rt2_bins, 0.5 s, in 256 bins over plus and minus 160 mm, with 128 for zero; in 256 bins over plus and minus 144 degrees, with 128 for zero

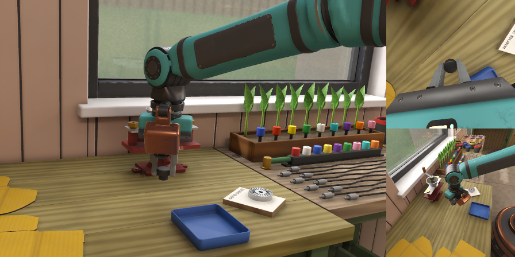R 663 296 67, 0 0 -100, -36 -93 0, 28. Camera -184 552 372, 91 -34 -23, -34 -94 7

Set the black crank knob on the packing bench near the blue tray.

0 122 129 104 128 128 127 254
